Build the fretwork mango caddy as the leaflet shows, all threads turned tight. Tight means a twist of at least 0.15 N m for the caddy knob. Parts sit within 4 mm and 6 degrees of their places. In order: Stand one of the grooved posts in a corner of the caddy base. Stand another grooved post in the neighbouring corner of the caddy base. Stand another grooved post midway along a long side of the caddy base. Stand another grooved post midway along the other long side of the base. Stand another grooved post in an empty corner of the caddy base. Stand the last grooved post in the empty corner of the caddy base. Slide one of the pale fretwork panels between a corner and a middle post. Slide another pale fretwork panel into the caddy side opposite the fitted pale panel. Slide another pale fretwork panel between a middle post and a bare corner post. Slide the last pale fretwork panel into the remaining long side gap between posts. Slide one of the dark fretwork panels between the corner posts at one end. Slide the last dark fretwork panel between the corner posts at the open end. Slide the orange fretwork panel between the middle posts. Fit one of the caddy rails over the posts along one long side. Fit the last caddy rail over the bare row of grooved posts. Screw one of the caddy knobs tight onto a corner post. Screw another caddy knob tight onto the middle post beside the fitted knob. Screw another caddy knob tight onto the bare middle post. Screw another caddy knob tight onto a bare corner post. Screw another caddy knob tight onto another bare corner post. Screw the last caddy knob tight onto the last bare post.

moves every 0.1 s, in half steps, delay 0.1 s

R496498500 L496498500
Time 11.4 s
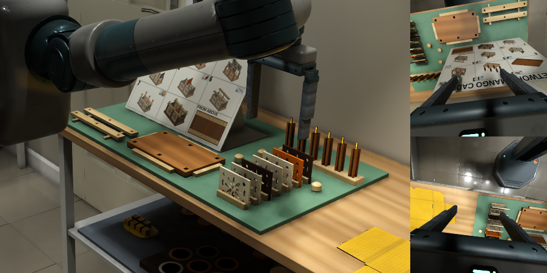C522 R540622577500600500432500574128e518549494 L509615719500600500432500573128e425559732

R496498498
hold
R500500496500502500500
R501500494502504501500
R503502490502506501500
R505504487504508500500e498522487
R506508485504508500500e495522484 L498498499
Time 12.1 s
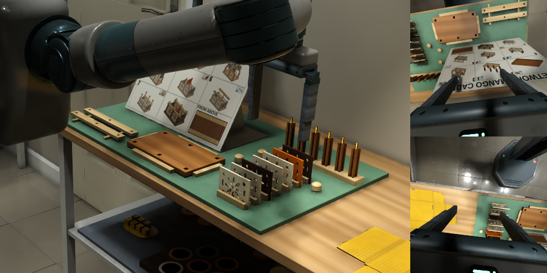C522 R541623575499600501434499575128e518550493 L509615719500600500432500573128e425559732

R507510483504510500500
R507514483505510503500
R508516484505512503500
R508520484506512505500
R507522486506512505500
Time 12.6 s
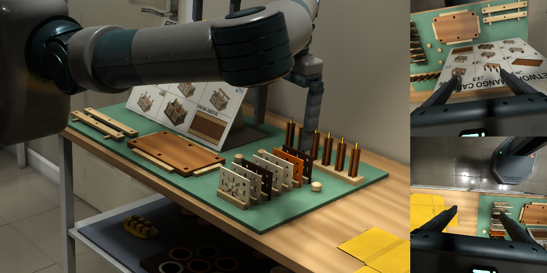C522 R543626572498600505439495579128e517557489 L509615719500600500432500573128e425559732

R508526489506512505500e504560484
R507528495506510505500e507568486
R504532500508510506500e511574492
R504534505508508506500e515576501
R503536511507508508500e520582506
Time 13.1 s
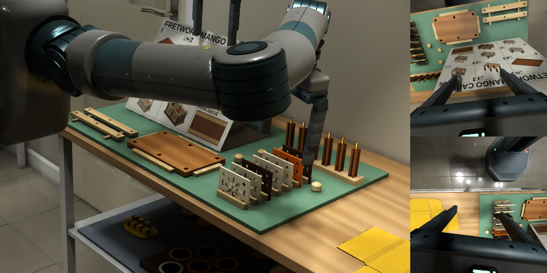C522 R545631571494599510446488583128e518569485 L509615719500600500432500573128e425559732

R503538520505506507500e525584513
R501536528505504507500e529584522
R501536537505502507500e534586529
R500534543503500506500e537582537 Le506500497
R501530550503498506500e540576544
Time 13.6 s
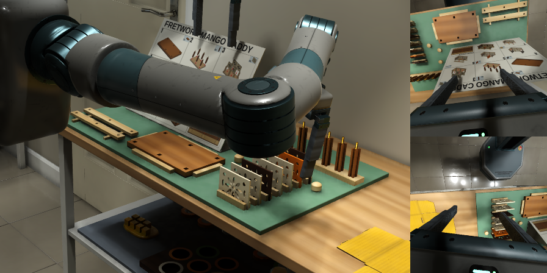C522 R546639576489598514449482584128e521583487 L509615719500600500432500573128e425559732

R500526556503496504500e544570557
R500522565501494503500e548562564
R499518567499492502500e548552568
R499512570498492499500e548542573
R498506569496490498500e547532574
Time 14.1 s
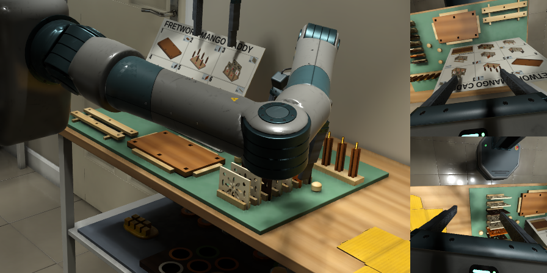C522 R546644587486598515447480583128e529595497 L509615719500600500432500573128e425559732

R500502568496490495500e546518576
R500496565494490495500e545508578
R502492564495490493500e541502576
R501488562493490492500e540498580
R502486557493490492500e536492578
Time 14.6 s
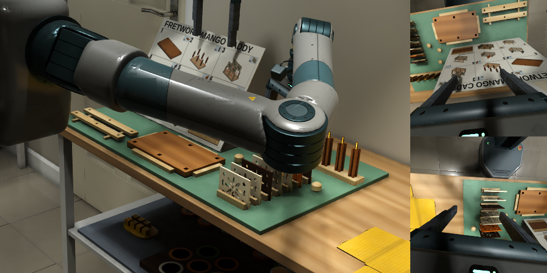C522 R547645600488599510441484580128e538599511 L509615719500600500432500573128e425559732

R501484555493490492500e533486571
R502482548492492489500e528482562
R504480545494492490500e526480563
R502480539494492490500e521480554
R503480533494494490500e518480548
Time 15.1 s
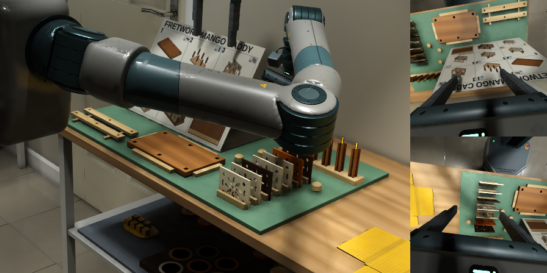C522 R548642610493600505436492576128e544596524 L509615719500600500432500573128e425559732

R503482529494494490500e515482544
R503482524496496491500e513484541
R500486521495496493500e511484535
R501488516497498494500e508486527
R499490511
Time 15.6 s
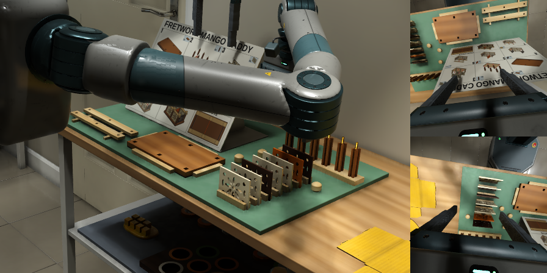C522 R549639615498600501433498574128e547593532 L509615719500600500432500573128e425558732

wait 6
R496496500
hold
hold
R496496500
hold
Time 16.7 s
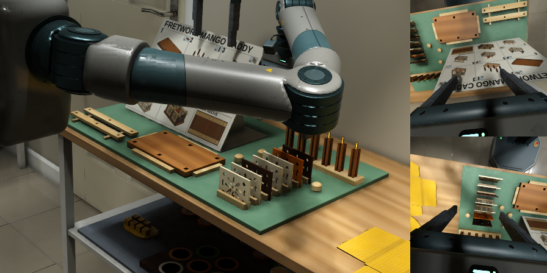C522 R549638616500600500433500574128e547591534 L509615719500600500432500573128e425559732

hold
R501500523500500500466 L476506503500522500472
R507504547500500500460 L451514508500544500460
R513508579500500500460 L418526514500562500460
R518512604498500499460 L396534518498568499460
R520514621500500500463e516486619 L380542518498572499460
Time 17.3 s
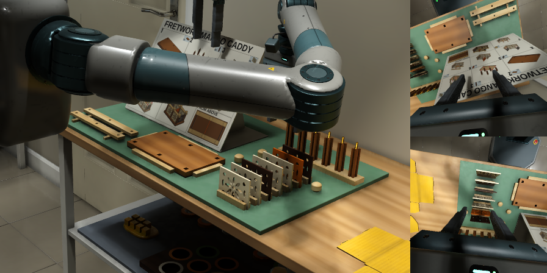C522 R551639624499600500433499574056e549592540 L501618720500600500450499587069e420560736

R522516629e511484625 L370544520500572500484e390536564
R525516633501500498500e505486627 L367546521500572500500e386534558
R527518634 L366546518500572500500e384536552
R527520634 L366550518499572502500e384538545
R527524634 L366550518499572502500
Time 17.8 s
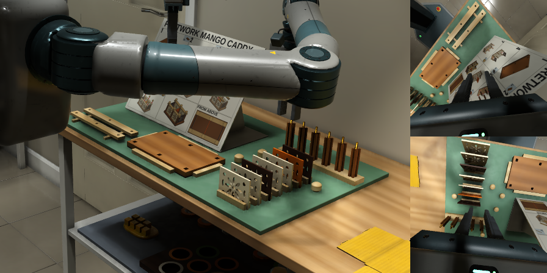C522 R556643649499600499433500574034e551590563 L477627724501600500497500600038e398567749

R524526630 L368550519499572502500
R523528620 L368552519499572502500
R519530598 L375552518499572502500
R515530571 L383552516500572500500
R510522541 L406548511500574500500
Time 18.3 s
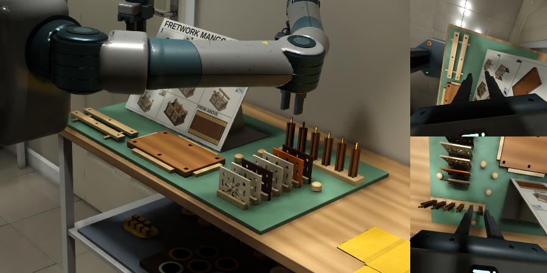C522 R561649674499600499433500574034e547592591 L450638729501600500549500587038e369577756

L431542507502570501500e437526503
L458528503501552503500
hold
hold
hold
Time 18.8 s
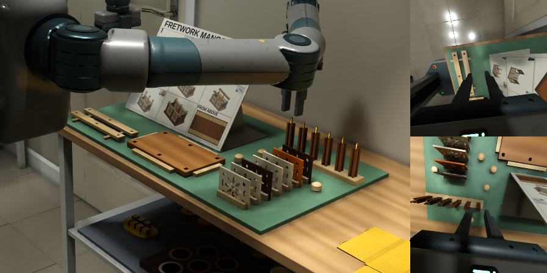C522 R562651676500600500433500574034e546592593 L441644730500600500574500568038e360580757

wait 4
R499498497
R500498496 L499496497
hold
hold
hold
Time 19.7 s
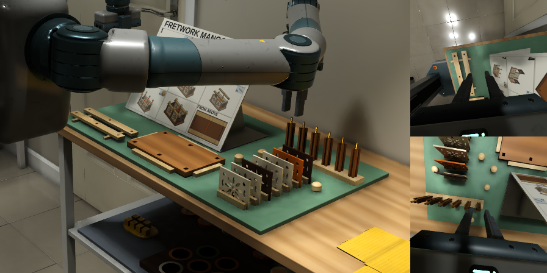C522 R562651676500600500433500574034e546592593 L441644730500600500574500567038e360580757

L499498497
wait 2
R498522499501498498500
R498544499
R498564499
R500566500
R498560499
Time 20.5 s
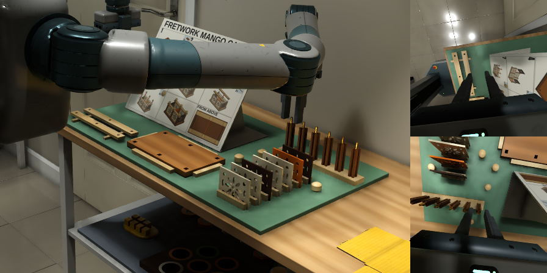C522 R562657676500600500432500574034e546595592 L441644730500600500574500567038e360580757

R498546499
R499530497
hold
hold
R499500497500500500466
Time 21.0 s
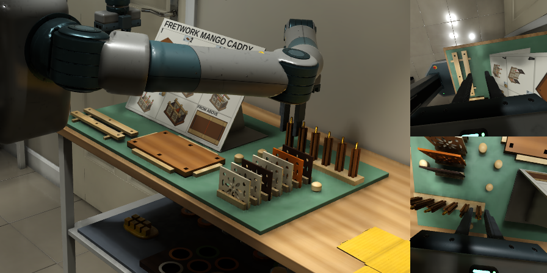C522 R562665676501600500432500573034e546599592 L441644730500600500574500567038e360580757

hold
hold
hold
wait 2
R498474499
R496448498
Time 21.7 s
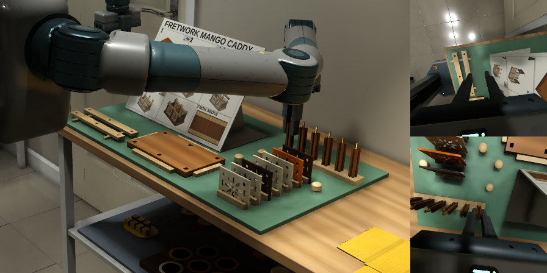C522 R562665676501600500432501573015e546599592 L441644730500600500574500567038e360580757

R488414496
R473392491
R445392485
R416402479
R390428474
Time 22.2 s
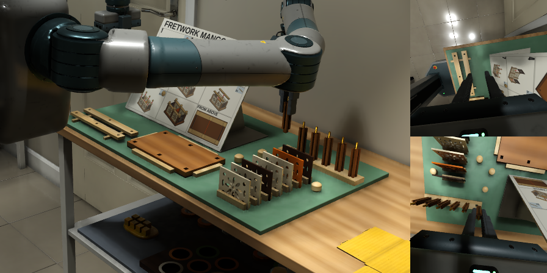C522 R557648675501600500432500574015e547592591 L441644730500600500574500567038e360580757

R373448476
R361470481e501482503
R355484487e495478518
R354498498e490482531
R354506507
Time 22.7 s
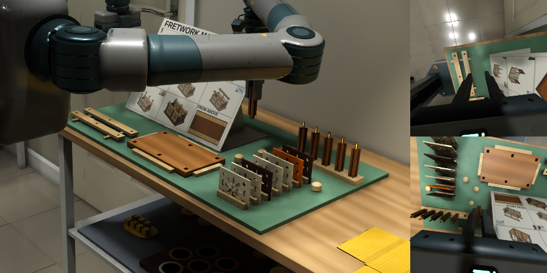C522 R532640672501600500432501573015e547587589 L441644730500600500574500567038e360580757

R355512519
R358516529
R361522540
R366528549
R369534555
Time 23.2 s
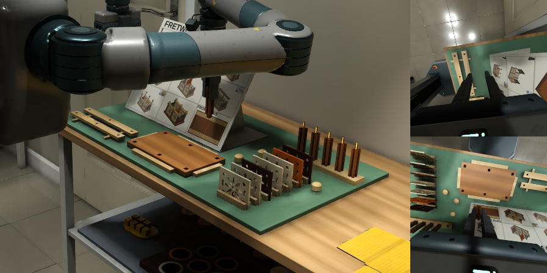C522 R502644679501600500432501574015e542587605 L441644730500600500574500567038e360580757

R376540559
R387550560
R400560556
R428562543
R451558529
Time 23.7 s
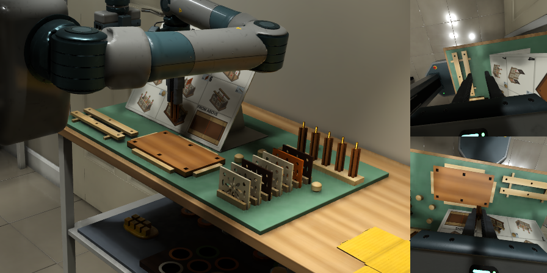C522 R481654691501600499432501574015e531593623 L440644730500600500574500567038e360580756

R475540514
hold
hold
hold
hold
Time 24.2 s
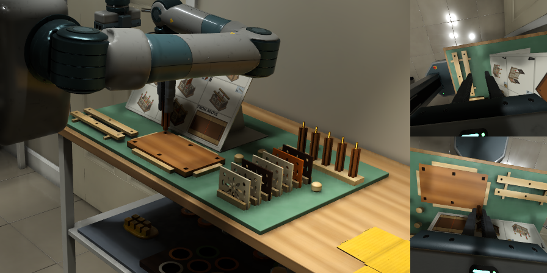C522 R478659693501600500432500573015e529596625 L441644730500600500574500567038e360580757

R500504500
R500510500500502500500
R500516500
R499520497
R499522497
R499524497
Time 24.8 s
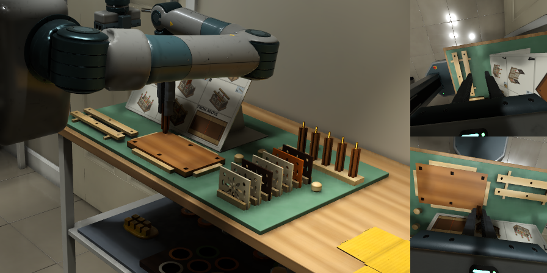C522 R478662693501600500433501574015e529598626 L441644730500600500574500567038e360580757

hold
hold
hold
R499502497500500500513
hold
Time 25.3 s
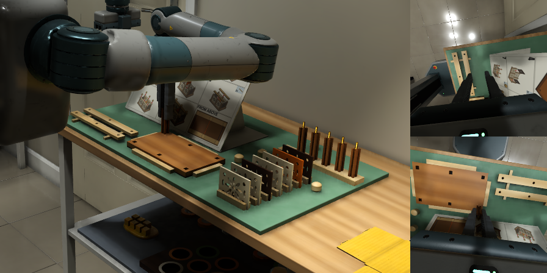C522 R478664693501600500433501574027e529600626 L441644730500600500574500567038e360580756

hold
R502498496
R500494496
R502474496
R499446497
R501412498
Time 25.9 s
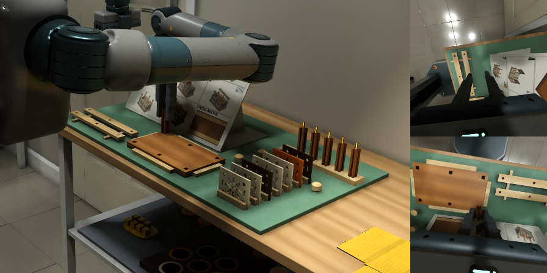C522 R478664693500600500433501574028e529599626 L441644730500600500574500567038e360580757

R502388496
R517380493
R539386486500500500503
R573404477
R602422470
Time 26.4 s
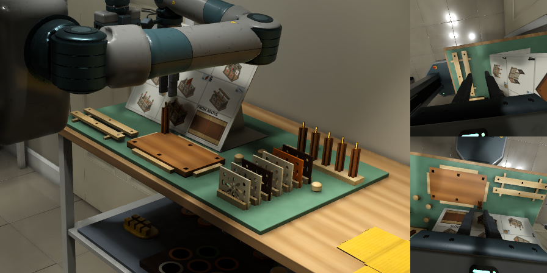C522 R480645693501600500433501574031e530588625 L440644730500600500574500567038e360580757

R623442463e546464425
R633458462500500500503e546452416
R638470462e544456412
R640480461
R643488460500500500500
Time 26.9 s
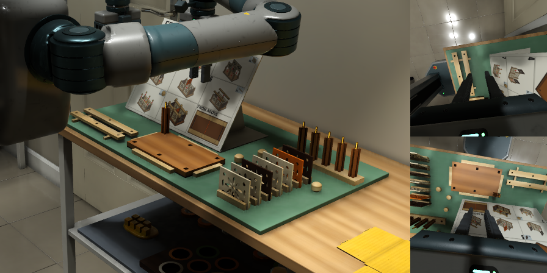C522 R503633687500600500433500574034e539579611 L441644730500600500574500567038e360580757

R644496458
R644504458
R644510458
R643516460
R641522459
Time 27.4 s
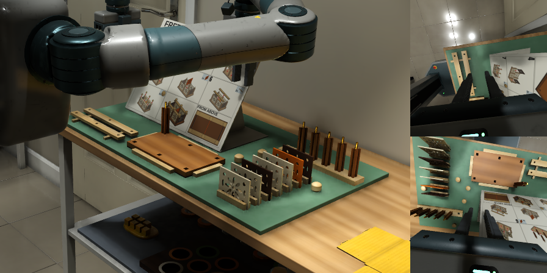C522 R534633678499600500433500574034e546579594 L441644730500600500574500567038e360580756

R639530460
R636540461
R625554464
R612566468
R582568478
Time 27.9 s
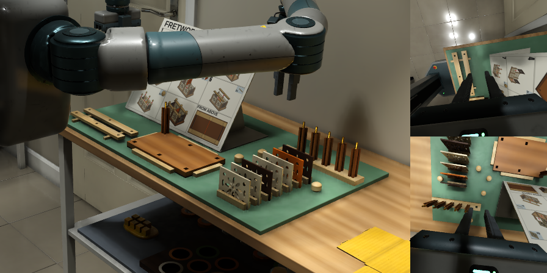C522 R560641671499600500433500574034e548584587 L441644730500600500574500567038e360580756

R551564484
R525544491
hold
hold
hold
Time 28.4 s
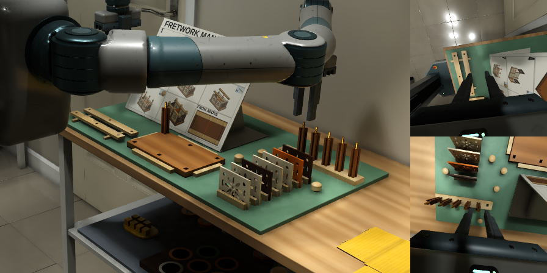C522 R569651669500600500433500574034e548588586 L441644730500600500574500567038e360580757

hold
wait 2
R498520499
R500544500
R500562500
R501566498
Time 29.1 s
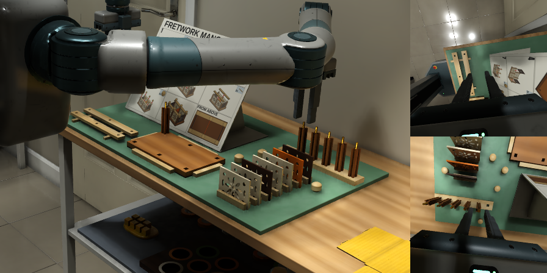C522 R569653669500600500433500574034e548589586 L441644730500600500574500567038e360580756

R499556497
R499544497
R498528499
R498514499
hold
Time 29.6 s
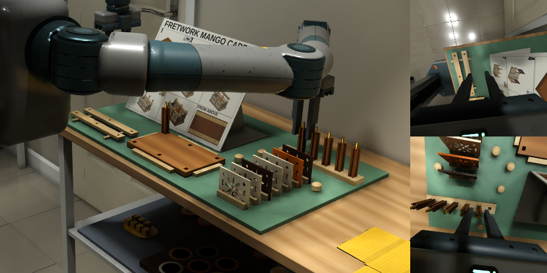C522 R569664669500600500433500574034e548595586 L441644730500600500574500567038e360580756

R499500497500500500466
hold
R499498497
hold
hold
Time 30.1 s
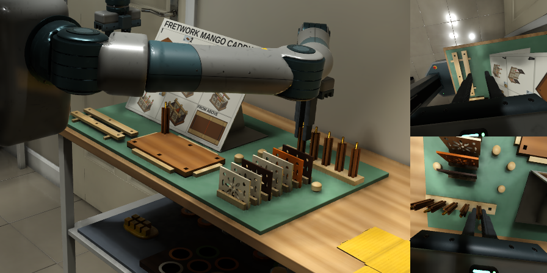C522 R569665669500600500433500574015e548595586 L441644730500600500574500567038e360580756

hold
R498472499
R496444498
R492416498
R480402499
R448408500
R412422504e500462500
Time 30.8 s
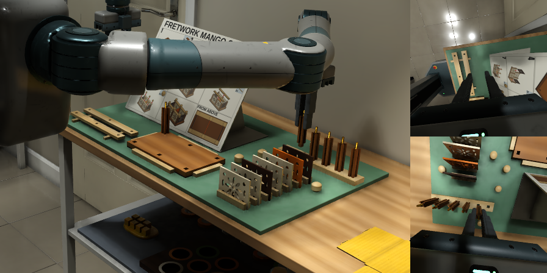C522 R568653669500600500433500574015e548588585 L441644730500600500574500567038e360580756

R381446503e500474500
R361464506e499482506 Le504498500
R350482505e496494516
R346494505e494500524
R344502504
